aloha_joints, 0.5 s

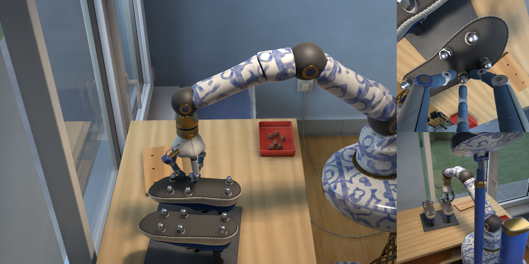R joints -17 43 -11 71 8 67 73, 616 102 178, 0 0 -100, 39 -92 0, 30, tips 0 -23 146, 20 12 146, -20 11 146. Torso joints 588. Base. Camera 473 1354 1278, 7 -80 -60, -100 -5 -6
[-0.295, 0.744, -0.196, 1.240, 0.143, 1.168, 1.267, 0.21, 0.000, -0.023, 0.146, 0.020, 0.012, 0.146, -0.020, 0.011, 0.146, 0.588, 0.000, 0.000, 0.000]

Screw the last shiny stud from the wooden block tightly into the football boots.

[-0.146, 0.733, 0.057, 1.240, -0.040, 1.164, 0.201, 0.22, 0.000, -0.023, 0.146, 0.021, 0.012, 0.146, -0.019, 0.012, 0.146, 0.588, 0.000, 0.000, 0.000]
